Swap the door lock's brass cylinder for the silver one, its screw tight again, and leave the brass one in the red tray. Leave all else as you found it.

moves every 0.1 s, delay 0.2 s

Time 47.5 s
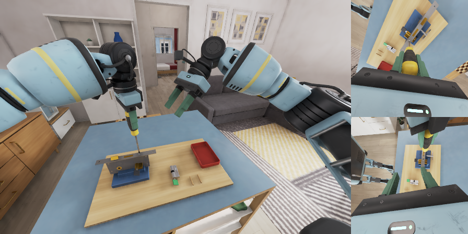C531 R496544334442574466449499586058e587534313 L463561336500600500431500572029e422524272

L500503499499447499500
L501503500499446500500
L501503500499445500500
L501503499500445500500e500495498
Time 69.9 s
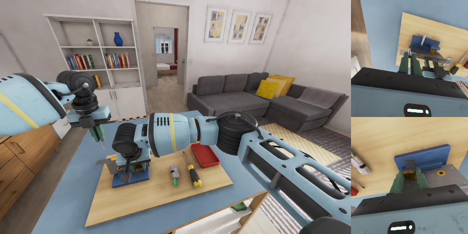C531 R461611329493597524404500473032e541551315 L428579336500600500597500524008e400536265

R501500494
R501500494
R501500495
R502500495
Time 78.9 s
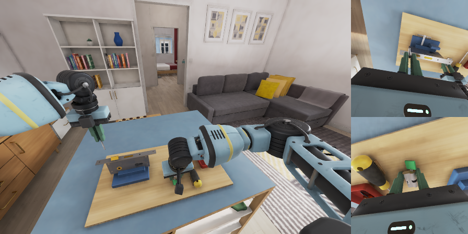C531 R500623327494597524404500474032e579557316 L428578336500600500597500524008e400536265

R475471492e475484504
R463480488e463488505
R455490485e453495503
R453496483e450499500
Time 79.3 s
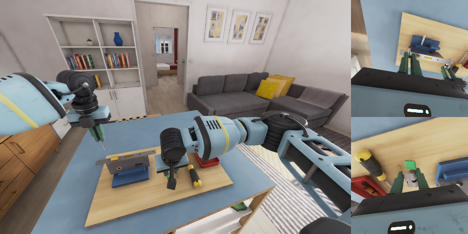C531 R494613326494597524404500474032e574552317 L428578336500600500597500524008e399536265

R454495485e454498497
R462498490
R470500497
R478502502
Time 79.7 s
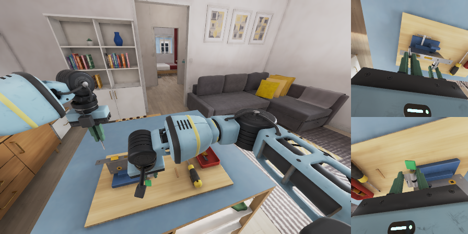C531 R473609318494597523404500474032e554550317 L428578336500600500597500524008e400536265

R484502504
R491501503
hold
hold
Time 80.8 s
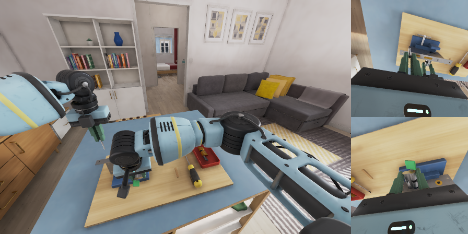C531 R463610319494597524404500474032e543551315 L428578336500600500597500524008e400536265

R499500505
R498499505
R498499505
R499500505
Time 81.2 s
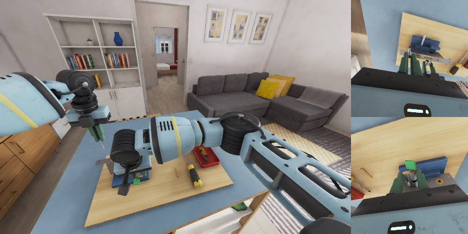C531 R463610321494597523404500474032e543551315 L428578336500600500597500524008e400536265

R499500505
R499499505
R498499505
R498500505
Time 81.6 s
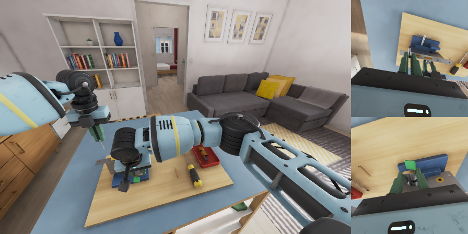C531 R463611323494597523404500474032e543552315 L428578336500600500597500524008e400536265

R499500504
R499499505
R499499505
R499499505
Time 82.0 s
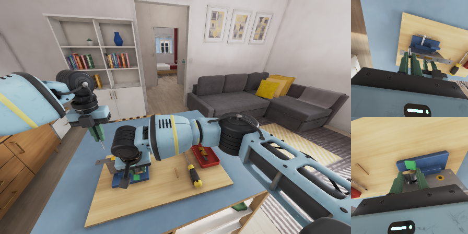C531 R462611325494597523404500474032e542552315 L428578336500600500597500524008e400536265

R499500505
R499500505
R498499504
R498499504
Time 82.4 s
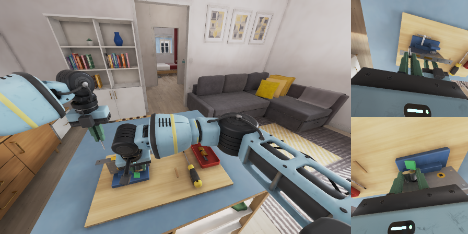C531 R461610327493597523404500474032e542552315 L428578336500600500597500524008e400536265

R499499505e498496499
R499500504
hold
R500500500
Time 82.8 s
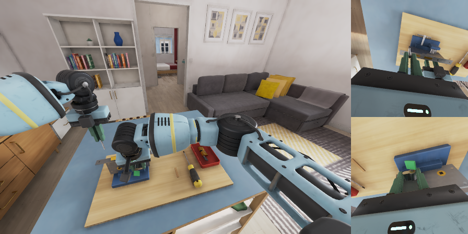C531 R461611330494597523404500474032e541552315 L428578336500600500597500524008e400536265

hold
hold
R500500500500500500516
hold
R500500500
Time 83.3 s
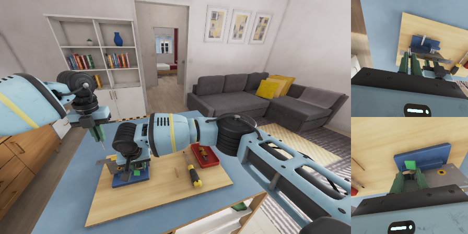C531 R460611330493597524404500474032e541552315 L428579336500600500597500524008e400536265

hold
R501495499
R501487497
R506478495499500500510
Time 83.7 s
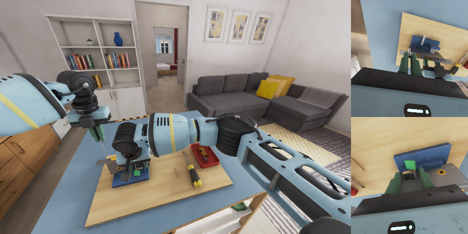C531 R460611330493597524404500474048e541552315 L428578336500600500597500524008e400536266

R515473492498500499500
R527476492496500499500 L505500500
R540490495493500498500e536495507 L512500500
R548501497492501498500e542500506 L523500500
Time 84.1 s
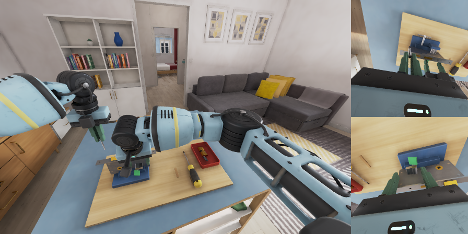C531 R464603328494597522404500473058e544548316 L428579336500600500597500524008e400536266

R550505497492501497500e544504504 L533500500
R550504497491500497500e544503501 L540499500
R551505497491500497500 L544502499
R550504498492500498500 L544500500
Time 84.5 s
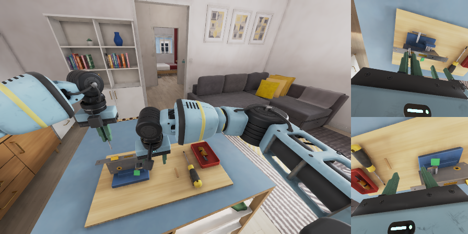C531 R483600326496599513403500474058e562547318 L437578336500600500597500524008e403536268

R549507499492500498500 L542501500
R546509504493501498500 L534503500
R540513510495501498500 L522507500
R531514512497500499500e525504492 L511511500
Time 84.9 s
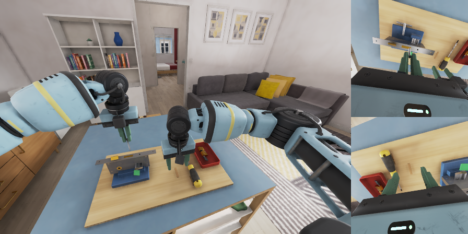C531 R505602325500600500404500474058e582549316 L456578336500600500597500524008e414535273

R520512511 L505513500
R511507508 L501510500
R504504504500500499500 L500505500
hold
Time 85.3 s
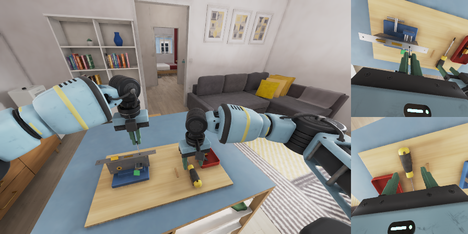C531 R518607329501600495403499474058e593552313 L463582336500600500597500524008e417537274

hold
hold
hold
hold
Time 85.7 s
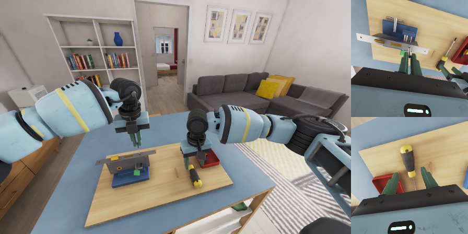C531 R520609331502600495403500474058e593552313 L463584336500600500597500524008e417538274

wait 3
L500501499
L500504499501500501500
L500506500
L500506500
L500505500
L500506500
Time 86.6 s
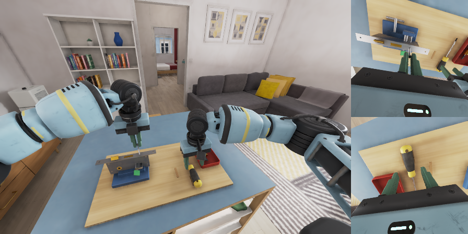C531 R520609331502600495403500474058e593552313 L463585335499600501597500524008e417539274

L500506500
L500506500
L500505500
L500505500
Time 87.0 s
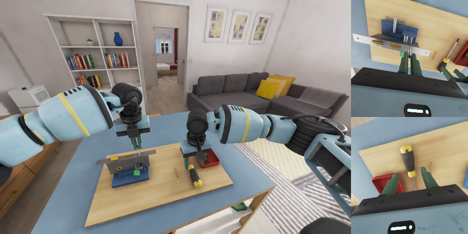C531 R520609331502600495403500474058e593552313 L463588335499600501597500524008e416540274

L500505500
L500506500
L500506500
L500506500
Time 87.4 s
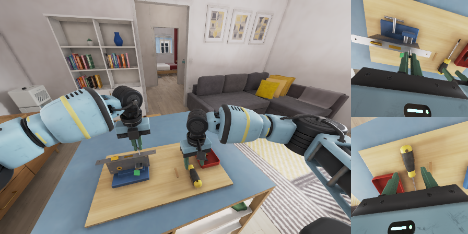C531 R520609331502600495403500474058e593552313 L463590335499600501597500524008e416541274

L500506500
L500506500
L500505500
L500505500
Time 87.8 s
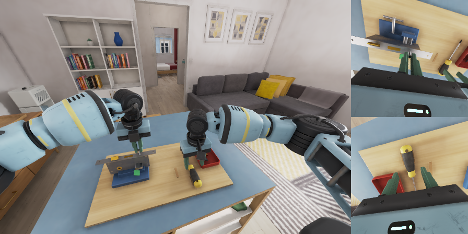C531 R520609331502600495403500474058e593552313 L463593335500600501597500524008e416543274

L500506500
L500506500
L500505500
L500505500
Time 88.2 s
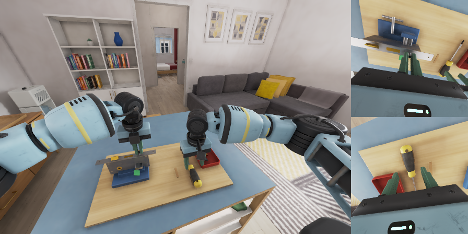C531 R520609331502600495403500474058e593552313 L463595335499600501597500524008e416544274

L500504500
L500502500
hold
hold
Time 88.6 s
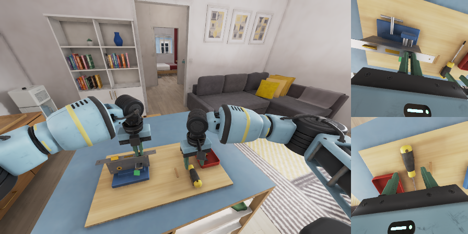C531 R520609331502600495403500474058e593552313 L463597335499600501597500524008e415545275

hold
hold
R500508499 L500500500500500500514
R499516498
R499522497
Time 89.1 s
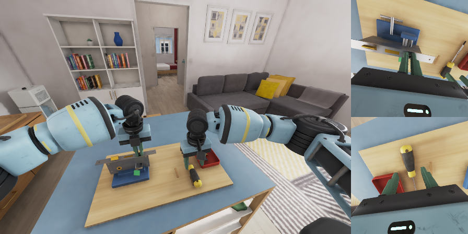C531 R520609331502600495403500474058e593552313 L463597335500600501597500524008e415545274

R500523499 L500498500
R501521499 L500489500
R501516499 L501479499500499499538
R500509499 L506470497502498495500
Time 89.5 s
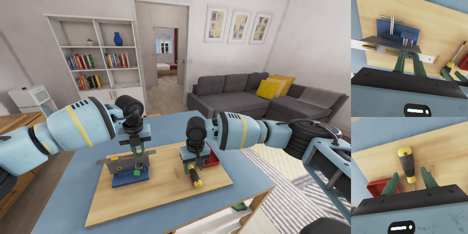C531 R519617330502600495403500474058e593556313 L463597335500600501597500524022e415545274

R500503500501500501460 L510467495504497490500
R500500500501500500460 L513472494505496486500
R500500500500500500460 L515480494506495484500
R500500500500500500464 L516484493507494483500
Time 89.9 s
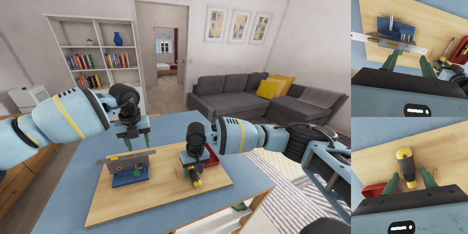C531 R519622330501600496403500474050e593559312 L465585334507600504596492527060e413540273

L515485493507495483500
L516484493506495482500
L516484493506495483500
L516484493507495483500
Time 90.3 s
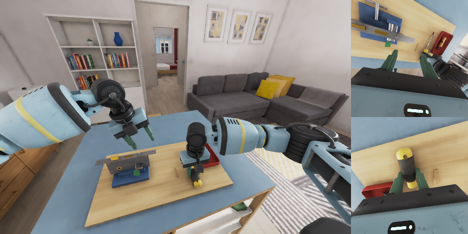C531 R519622330501600496403500474032e593559312 L472577331531594516588466532060e403543269

L515483493507495483500
L514483494506495483500
L513484494506495484500
L511488495505497488500e490507492
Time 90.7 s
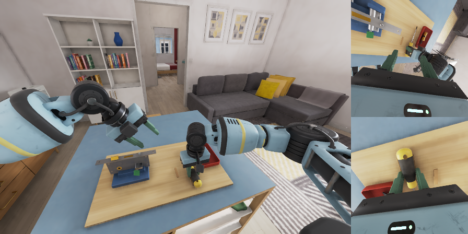C531 R519622330501600496403500474032e593559312 L478571329549583526576444534060e396548264

L507492496503498492500
hold
L501499500
L500500501500500499500
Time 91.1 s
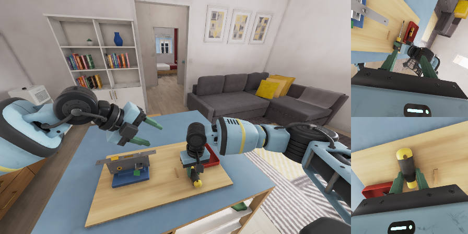C531 R520622330501600496403500474032e593559313 L483564326564568536560427533060e391551261

L500500500
L500500500500500500500
L500500500
R499498500
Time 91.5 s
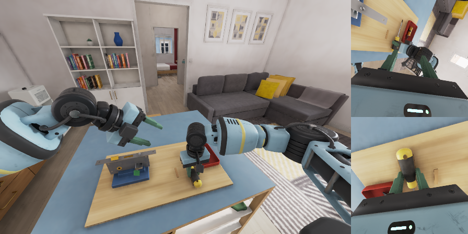C531 R520622330501600496403500474032e593559312 L484564326565567537558426533060e391552261

R499490500
R500480500
R499468501498503501500e501483501
R496460500496506502500
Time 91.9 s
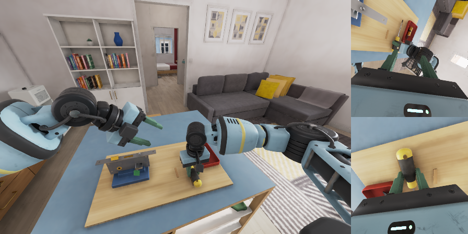C531 R519620330501600496403500474032e593558313 L484564326564567537558426533060e391552261

R493466500494511502500
R491478500493514503500
R490486501492515504500 L500500500
R491488501492515503500
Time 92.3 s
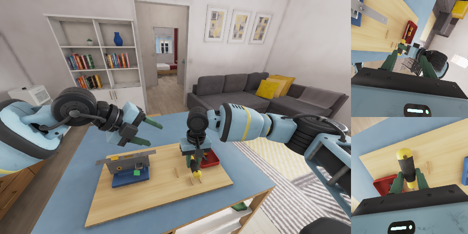C531 R518606330498600490401497484032e593552313 L484564326564567537558426533060e391552261

R491489501492515503500
R491489501492515504500
R490488501492516504500
R490488501492516504500
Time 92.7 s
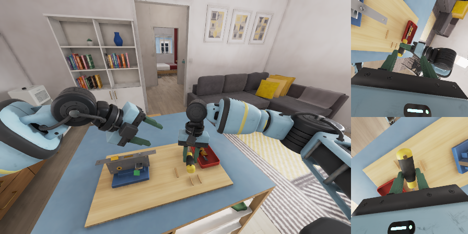C531 R514600330490597479401491507032e591551314 L484564326564567537558426533060e391552261

R490489501492515504500e498497501
R490489501492515504500
R490488501492515503500
R490488502492515503500
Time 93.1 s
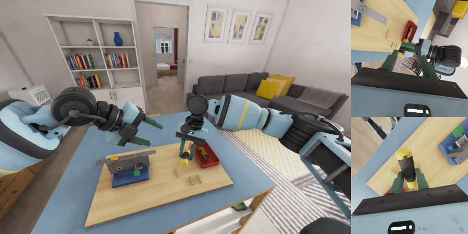C531 R509595331478593471406488532032e591551314 L484564326564567537558426533060e391552261

R490488501492515504500
R490488501492516504500
R490488502492516504500
R490488502492515504500
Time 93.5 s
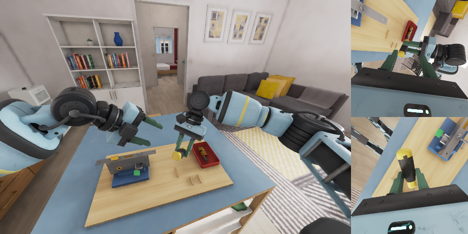C531 R505589331466588466417489554032e591551314 L484564326564567537558426533060e391552261

R490488502492515504500
R490488503492515503500
R491489503492514503500
R491489502493513503500e505497498
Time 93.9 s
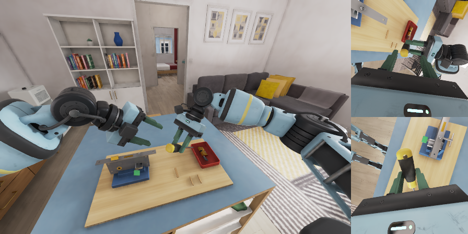C531 R500584332453581465432493573032e592552313 L484564326564567537558426533060e391552261

R493492502495511503500
R496494501497507502500
R498497500498503501500
hold
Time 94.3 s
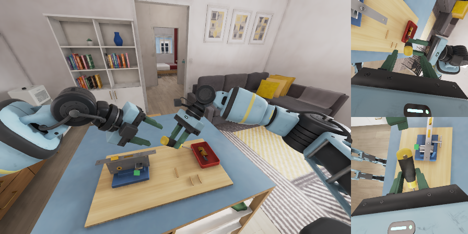C531 R497579333443575467448499585032e594551313 L484564326564567537558426533060e391552261

hold
hold
hold
R495494498
R489488495
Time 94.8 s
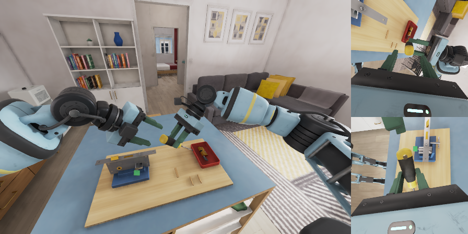C531 R496579333442574467450500587032e594551313 L484564326564567537558426533060e391552261

R482481491501500499500
R479477489
R478476488
R479478489
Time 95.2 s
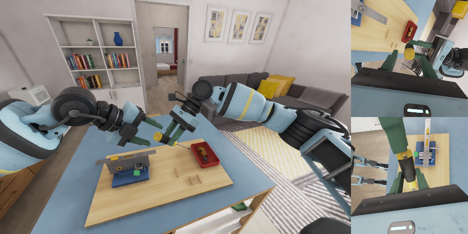C531 R490573330442575467450500587032e591549314 L484564326564567537558426533060e391552261

R483482491
R487487493
R493493496
hold
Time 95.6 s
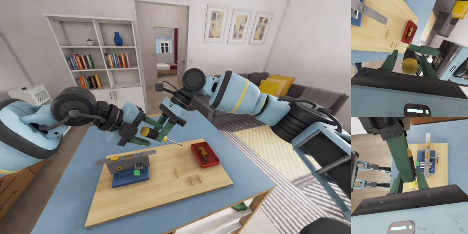C531 R482564326442575467450500587032e584544316 L484564326564567537558426533060e391552261

hold
L500500500500500500460
L500500500500500500460
L500500500500500500460
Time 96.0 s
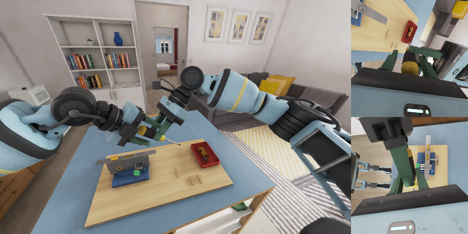C531 R481563325442575467450500587032e582543316 L484564326564567537558426533060e391552261

L500500500500500500460
hold
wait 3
R500500500500500500526
hold
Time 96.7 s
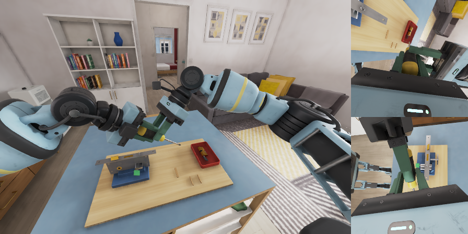C531 R481563325442575467450500587032e582543316 L484564326564567537558426533029e391552261

hold
hold
R503497501
R507491504e505493498
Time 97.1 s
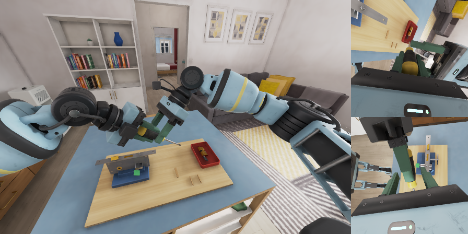C531 R481563325442575467450500587058e582543316 L484564326564567537558426533029e391552261

R513483507 L500499501498498500500
R519476510 L498499501494495499500
R522472513 L497498502488489498500
R523471513 L495497502481481495500
